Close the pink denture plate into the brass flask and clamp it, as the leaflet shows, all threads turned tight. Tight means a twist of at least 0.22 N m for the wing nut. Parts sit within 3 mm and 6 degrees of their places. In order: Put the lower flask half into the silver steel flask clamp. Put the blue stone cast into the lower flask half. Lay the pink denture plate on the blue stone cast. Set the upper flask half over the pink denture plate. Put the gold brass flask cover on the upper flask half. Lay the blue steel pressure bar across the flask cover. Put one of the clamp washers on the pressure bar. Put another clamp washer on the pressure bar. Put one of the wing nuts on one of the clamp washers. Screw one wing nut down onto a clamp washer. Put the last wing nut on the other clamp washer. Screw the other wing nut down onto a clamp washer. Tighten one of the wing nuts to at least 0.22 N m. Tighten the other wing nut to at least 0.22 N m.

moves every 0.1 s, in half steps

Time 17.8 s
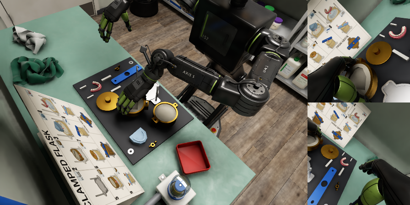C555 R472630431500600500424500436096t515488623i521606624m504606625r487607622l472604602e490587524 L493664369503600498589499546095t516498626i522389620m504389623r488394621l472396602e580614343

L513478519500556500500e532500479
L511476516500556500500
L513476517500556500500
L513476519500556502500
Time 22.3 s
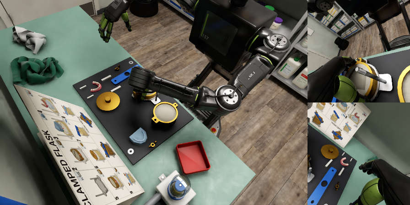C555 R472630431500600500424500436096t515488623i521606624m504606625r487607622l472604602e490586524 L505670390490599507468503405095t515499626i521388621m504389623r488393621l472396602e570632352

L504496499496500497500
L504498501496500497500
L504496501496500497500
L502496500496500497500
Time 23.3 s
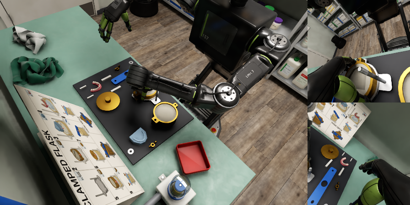C555 R472630431500600500424500435096t515488623i521606624m504606625r487607622l472604602e490586524 L504671390494600502468500405095t516498626i521388620m504389623r488393621l472396602e568630354

Ri502500500m501500500r500462496l502480507
Rm502500500r502437471l505448498
Ri502500500m502500500r502446450l507438471
Rr502473451l505458452
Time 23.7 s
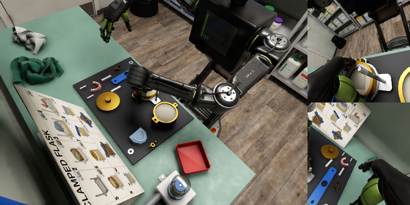C555 R472630431500600500424500436096t515488623i523606624m506606625r489545595l477553600e490586524 L504671390494600502468500405095t516498626i521388620m504389623r488393621l472396602e568630354

Rr501495472
Rl501500484 Lt501468500i497518505m500509501
Rl501500498
Rr500500499l501500498 L502500500t500484501i499509503m500505501r501503501
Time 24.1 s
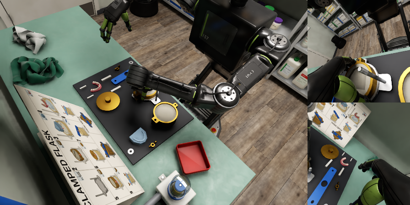C555 R472630431500600500424500436096t515488623i524605624m506606625r490540567l479538563e490586524 L504671390494600502468500405095t516498626i521388620m504388623r488393621l472396602e568630354

Rl500501497 Lt499500500i501500500m501500500r501500500
L504498501t499502500i500498499m500498499r500498499l500498498
Lt499503499i500496497m500496497r500495498l500496497
Lt500510497i500491493m500494495r500489494l500492494
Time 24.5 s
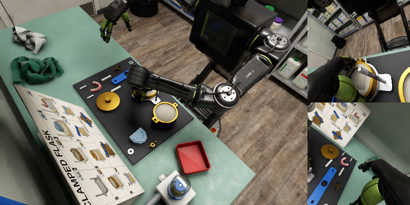C555 R472630431500600500424500436096t515488623i524605624m506606625r490540566l479539560e490586524 L504671390494600502468500405096t515504625i521385618m504386621r488390620l472393600e568631354

Lt504524489i500487490m500490492r500492495l500490492
Lt499527485i500493495m500495496r500493495l500492494
Lt498517491i500501501r500495496
Lt497504497i500505504l500498498
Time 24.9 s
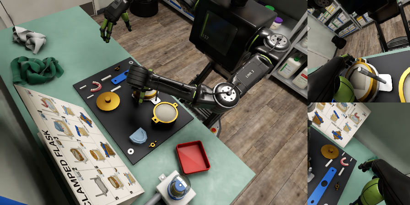C555 R472630431500600500424500436096t515488623i524605624m506606625r490540566l479539560e490586524 L504671390494600503468501405096t515529614i521377613m504379616r488380613l472384593e568631354

Ll500499499
Lt500498501
hold
R505500493t500511501i500485501m500488500 L502490498t500502499i500498499m500498499r500498499l499498498
R508504477t500512501 L505476497
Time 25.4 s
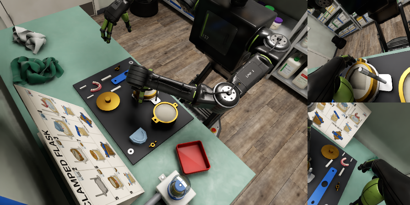C555 R472630430500600500424500435090t515493624i524597626m506600625r490540566l479539560e490586523 L504670390494600503468501405096t515527614i521379615m504379616r488378612l471382591e568630354

R514512458500498500500t500513501i500487500m500488500 L513464486500492500500
R521518439t500505500i500497500m500495500 L526458470498478500500e535482464
R526522423500498502500t500505500i500499500m500495500 L541454454500466498500e554478447
R528524412500498502500t500504500i500498500m500499500r500500499 L553450440500458498500
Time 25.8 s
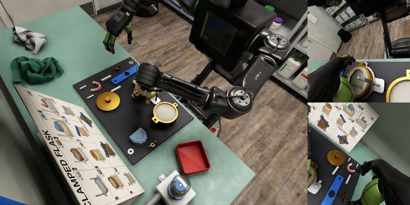C555 R475634418500600500424500434074t515502624i524590626m506592625r490540566l479539560e488582510 L509662384495600501483500401096t515529614i521378614m504378615r488377612l471381590e575627346

R529526408500496500500t500509501i500495500m500497500r500501498l500500498e493478403 L557446433500454498500
R529528408t500503500i500499500r500500499l500499500e498484400 L557446433500452498500
R526528409500498502500t500499500i500502500r500500501e502494399 L559448431500450498500
R528528410500496502500r500500501l500500501e506502399 L561454430500448498500
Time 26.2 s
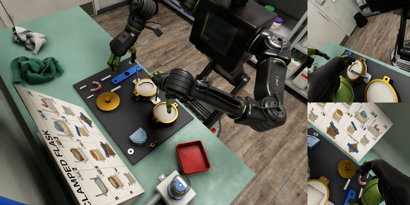C555 R482641395499600501426500433067t515506625i524588625m506589625r490540566l478539559e487578488 L523650367496600499524500403096t515529614i521378614m504378615r488377612l471381590e595623334

R528526410e509506402 L562462428500446498500
R529528408498498500500e513512403 L562468426500444498500
R527528407498498500500e517518405 L562472426500446498500
R526528409498496500500e521524406 L564474424502446498500
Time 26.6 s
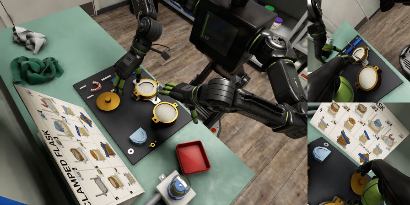C555 R488648374500600501428501431069t515505625i524589625m506589625r490540566l478539560e491581467 L537643350498600498562500421096t515529614i521378614m504378615r488377612l471381590e617620329

R526528411 L564474424502444498500
R526528411498498502500 L562476426500444498500
R526528411498496502500 L559474431500448498500
R524526413 L552476438500454498500
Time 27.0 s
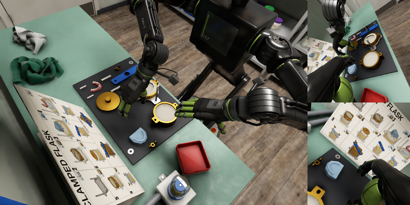C555 R494655353500600501429501429069t515505625i524589625m506589625r490540566l478539560e497588447 L550638333499600499588500453096t515529614i521378614m504378615r488377612l471381590e637618329

R523524417498498502500 L541482451500462498500
R522522425498496502500e539560430 L530486467500472500500
R516520442e530562446 L518490481500484500500
R508522467e519552465
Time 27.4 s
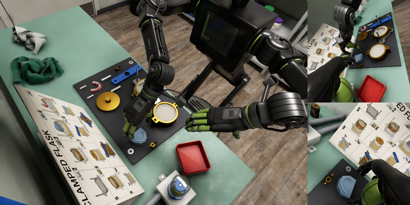C555 R498660338500600501431500428069t515505625i524589625m506589625r490540566l478539560e505600433 L556636326500600500595500470096t515529614i521378614m504378615r488377612l471381590e644618331

R502516486e507536485
hold
R499498504500500500500 L501496504
hold
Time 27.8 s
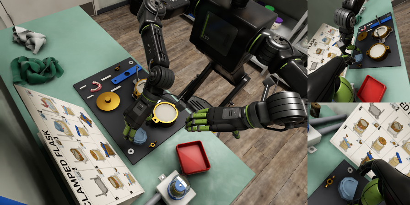C555 R498662337499600501431500428069t515505625i524589625m506589625r490540566l478539560e506605431 L556636326500600500595500469096t515529614i521378614m504378615r488377612l471381590e644617331

L502498502
L500498502500498500500
R500498502
hold
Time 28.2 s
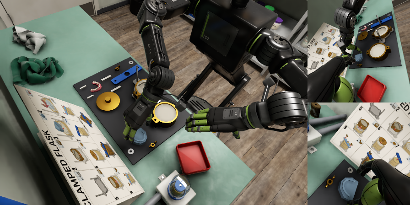C555 R498662337499600501431500428069t515505625i524589625m506589625r490540566l478539560e506605431 L556636326500600500595500470096t515529614i521378614m504378615r488377612l471381590e644617331

hold
L501498504
hold
R499496506
R499498508
hold
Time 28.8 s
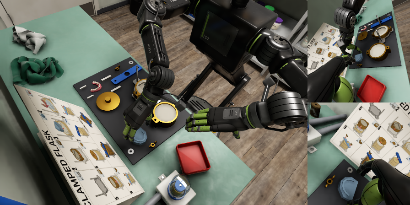C555 R498662337499600501431500428069t515505625i524589625m506589625r490540566l478539560e505605431 L556636326500600500595500470096t515529614i521378614m504378615r488377612l471381590e645618331

hold
hold
R497508504
R495520503498500500500e494526497
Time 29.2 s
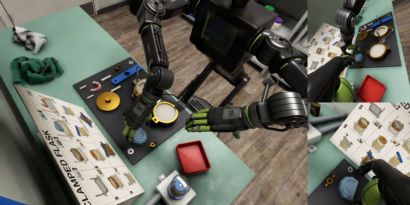C555 R498664337499600501431500428069t515505625i524589625m506589625r490540566l478539560e505605431 L556636326500600500595500470096t515529614i521378614m504378615r488377612l471381590e645618331

R495528503e492536499
R497528504498500498500e495534495
R500524502e496534499
R500518502e498528500
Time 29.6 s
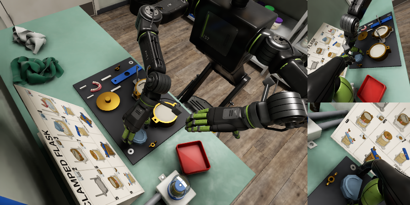C555 R497670337501600500431501428069t515505625i524589625m506589625r490540566l478539560e503612432 L556636326500600500595500470096t515529614i521378614m504378615r488377612l471381590e645617331

R499514504e501520496
R501506504e501516496
R501502504
hold
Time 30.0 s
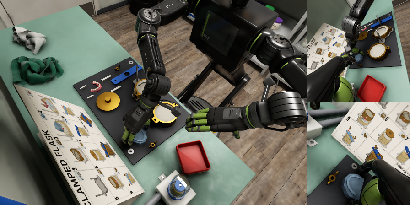C555 R497671337501600500431500428069t515505625i524589625m506589625r490540566l478539560e502615432 L556636326500600500595500470096t515529614i521378614m504378615r488377612l471381590e645617331

hold
Rt500505500i500494500m500494500
Rt500502500i500499500m500499500
Rt501514499i499493500m500494499r500500498l501500498
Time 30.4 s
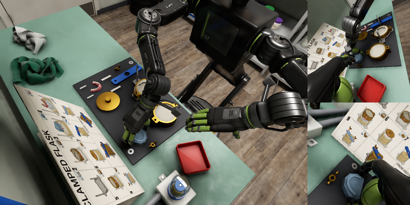C555 R497672337501600500431500428064t515508625i524586625m506586625r490540566l478539560e502615432 L556636326500600500595500470096t515529614i521378614m504378615r488377612l471381590e645617331

Rt500504500i500495500m500495500r500500501l501500500
Rt500499500r500500501
Rt500508500i500496500m500496500r500500501
Rt501524496i499491499m500492498r500500497l500500498
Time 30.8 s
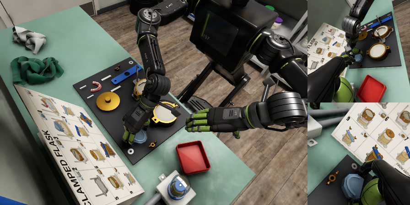C555 R497671337501600500431500428058t515510625i524583626m506583625r490540566l479539559e502615432 L556636326500600500595500470096t515529614i521378614m504378615r488377612l471381590e645617331

Rt502537492i499486499m500487497
Ri499484498m500485496r500500497l501500497
Rt503534492i499481498m500482496r500500497l501501497
Rt503531493i499482498m500483496r500500497
Rt502528494i499484498m500485497r500500497l500500498
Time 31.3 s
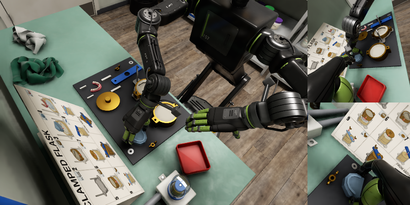C555 R497672337500600500431500428055t515513624i524584625m506583625r490540562l479540556e502615432 L556636326500600500595500470096t515529614i521378614m504378615r488377612l471381590e645617331

Rt502525495i499486498m499487497r500500497l500500498
Rt502523496i499488499m499488498l500500498
Rt502521497i499489499m499489498r500501497l500501498
R502494502t502519497i499490499m500490498l500501498
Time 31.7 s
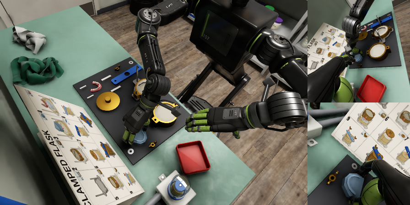C555 R497672337501600500431500428056t515512624i524583625m506583625r490540559l479540553e502615432 L556636326500600500595500470096t515529614i521378614m504378615r488377612l471381590e645617331

R501482506500498500500m500491499e500500498
R502470513500494500500r500501499l500501499e490500508
R503462531500480502500t501521497i499489499m500490498e468494529
R503458549500466502500t501523497i499488499m500488498r499501499
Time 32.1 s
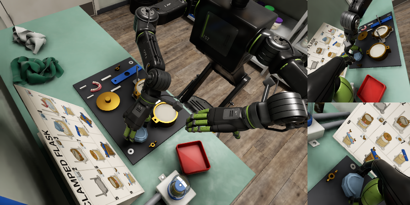C555 R498667340500600500436500423056t516512624i524584625m506583625r490541557l478541551e499614435 L556636326500600500595500470096t515529614i521378614m504378615r488377612l471381590e645618331

R506458570502452502500t501523496r499501499
R508456583502440502500t501524496i499487499
R508462591502434502500r500501499
R510470593502432502500
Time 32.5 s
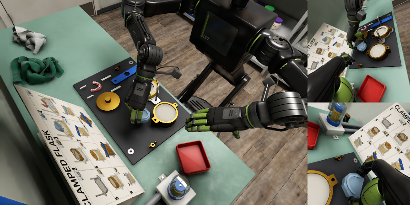C555 R498659354497600500467499406056t516512624i524583625m506583625r490542556l478542551e485612454 L556636326500600500595500470096t515529614i521378614m504378615r488377612l471381590e645618331

R512476592502432502500t502524496
R512476594502430502500e469504584
R510476593502430502500 Le498496500
R510476591500432502500
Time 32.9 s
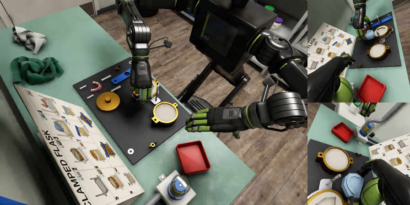C555 R501653376493600498524500403056t516512624i524583625m506583625r490543556l478542551e478613472 L556636326500600500595500470096t515529614i521378614m504378615r488377612l471381590e645618331

R509482585500436502500
R509496577500444500500
R507516552500462500500
R503534529500480500500
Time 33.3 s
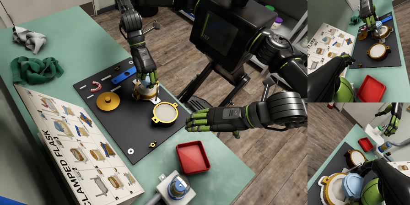C555 R502653391493600494559500419056t516512624i524583625m506583625r490543556l478542551e475618484 L556636326500600500595500470096t515529614i521378614m504378615r488377612l471381590e645617331

R502540513
R501534504502498498500
R502518502
hold
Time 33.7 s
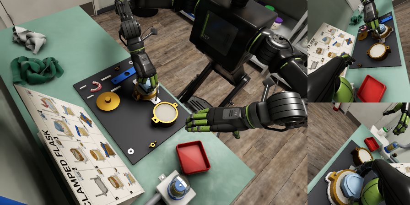C555 R503660392493600495562500422056t516512624i524583625m506583625r490543556l478542551e475622485 L556636326500600500595500470096t515529614i521378614m504378615r488377612l471381590e645617331

hold
hold
R500500502
R500504502498498502500
R500508502
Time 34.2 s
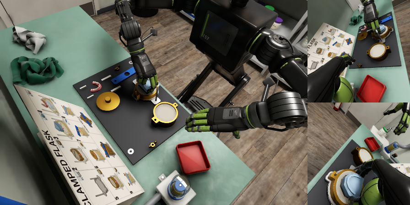C555 R502661392493600494563500422056t516512624i524583625m506583625r490543556l478542551e475622485 L556636326500600500595500470096t515529614i521378614m504378615r488377612l471381590e645617331

R502506502498498502500
R502504502
R502502502
R501502504
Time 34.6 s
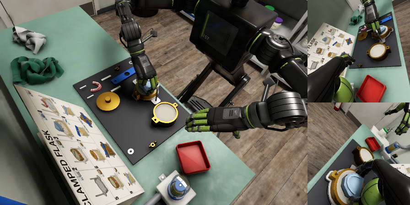C555 R503662392492599493563500423056t516512624i524583625m506583625r490543556l478542551e475623485 L556636326500600500595500470096t515529614i521378614m504378615r488377612l471381590e645617331

R503500505
R505500507
hold
R503500505502500498500
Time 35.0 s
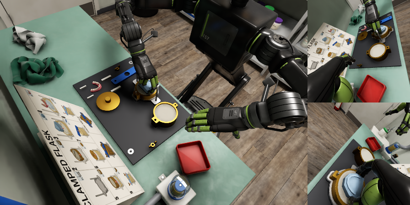C555 R503663392492599493563500423056t515512624i524583625m506583625r490543556l478542551e475623485 L556636326500600500595500470096t515529614i521378614m504378615r488377612l471381590e645617331

R501502504503500496500
R502502502505500495500
R500502502505500493500
R500504502505500493500
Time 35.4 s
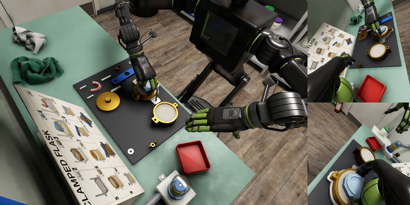C555 R503663392496600496563500423056t515512624i524583625m506583625r490543556l478542551e475624484 L556636326500600500595500470096t515529614i521378614m504378615r488377612l471381590e645617331

R498504500505500493500
R498504500505500495500
R498504500503500496500
hold
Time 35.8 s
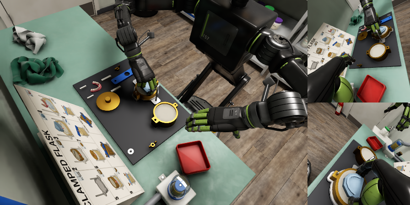C555 R503664392500600500563500423056t516512624i524583625m507583625r490543556l478542551e476625482 L556636326500600500595500470096t515529614i521378614m504378615r488377612l471381590e645617331

hold
hold
Rt501512499i499494500m500494499
Rt499500500i500500501m500499500
Rt500498500i500502500m500502500
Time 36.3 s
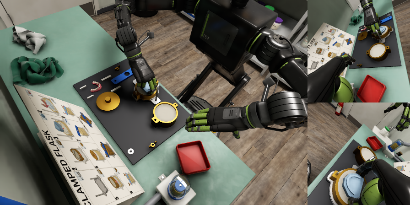C555 R503664392500600500563500423057t516511624i524584626m507583625r490543556l478542551e476625482 L556636326500600500595500470096t515529614i521378614m504378615r488377612l471381590e645617331

Rt500496500i500504500m500504500
Rt500494500i500507499m500507500r500499502l500499501
Ri500507500m500507501r500498506l500500503
Rt499495500m500507501r500499505l500499503
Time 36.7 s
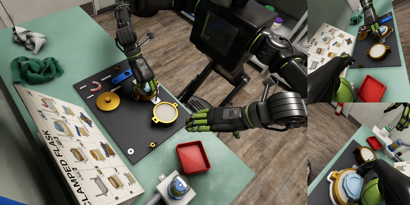C555 R502664392500600500563500423064t516508625i524588625m507587625r490541559l478541553e476625482 L556636326500600500595500470096t515529614i521378614m504378615r488377612l471381590e645617331

Rt499494500i500504500r500499503l501498506
R499494504m499506500r500500502
R500478502t499493499m499507500r500500502l500500503
R500456502t499497499i500499500m499503500r500500502l500500502
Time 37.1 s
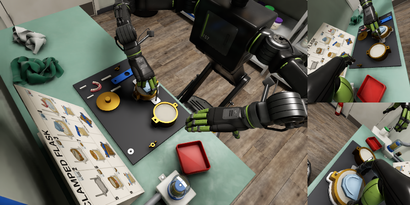C555 R502661392500600500563500423075t515502624i524591625m506593625r490541563l478540558e476624482 L556636326500600500595500470096t515529614i521378614m504378615r488377612l471381590e645617331

R499438504500502500500t500502500m500497500r500500502e501466494 Le498502500
R491434504500516500500i500497500m501495500r500500502e500462502
R475438506500538500500r500500502e499462516
R464450506500552502500i500499500r500500502e499464526
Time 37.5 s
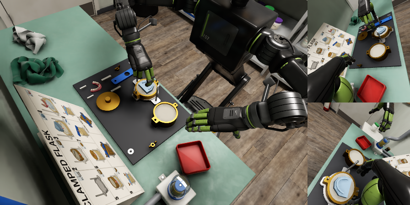C555 R500649392500600500552500414069t515505624i524588625m506589625r490541565l478539559e475616484 L556636326500600500595500470096t515529614i521378614m504378615r488377612l471381590e645617331

R464470506500554502500e501468529
R471482505500546500500
R479490504500534500500
R487494502500520502500
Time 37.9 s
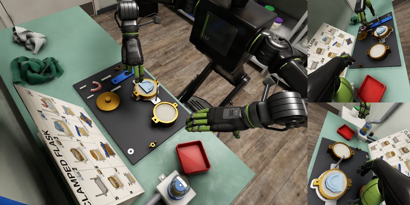C555 R493645392500600500518500402069t515505625i524588625m507589625r490541566l478539559e476611489 L556636326500600500595500470096t515529614i521378614m504378615r488377612l471381590e645618331

R495496503500508502500
R500498502
hold
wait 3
Rt500499500i499503500m499495499
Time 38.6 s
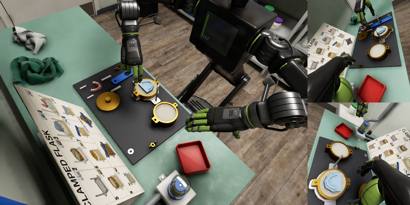C555 R492645392499600500516500401069t515505625i524588625m507588625r490541566l478539559e476611489 L556636326500600500595500470096t515529614i521378614m504378615r488377612l471381590e645618331

Rt500493500i496509500m498478491
Rt500487500i494514500m499459469
Rt501485499i494513499m500464458
Rt500490498i495508498m502479461
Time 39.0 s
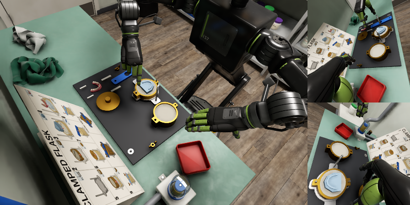C555 R492645392499600500516500401069t515491624i517604625m505546589r490541566l478539559e476611489 L556636326500600500595500470096t515529614i521378614m504378615r488377612l471381590e645618331

hold
hold
Rt500499500m500500497
hold
R499498504500502500500t500510502i499494501
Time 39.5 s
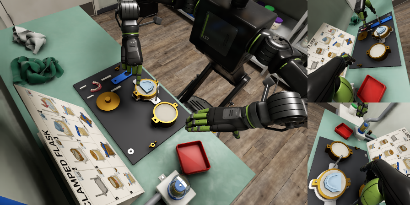C555 R492645392499600500517500401070t515488623i515602625m506544575r490541566l478539559e476611489 L556636326500600500595500470096t515529614i521378614m504378615r488377612l471381590e645618331

R491504504498512500500t500515501i499488501
R479510504498526500500t500513501i500490500
R464516506500542500500t500509497
R454520508500556500500t500509491i500494490
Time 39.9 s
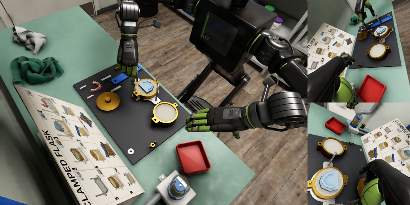C555 R488647393499600500498500400049t515503624i515590626m506544574r490541566l478539559e476611491 L556636326500600500595500470096t515529614i521378614m504378615r488377612l471381590e645618331

R448526507500566500500t501512483i501489484
R444528506500570502500t501510485i501489483
R442530508500574502500t501511490i502491490e500494488
R440530508500574502500t501511497i501490497
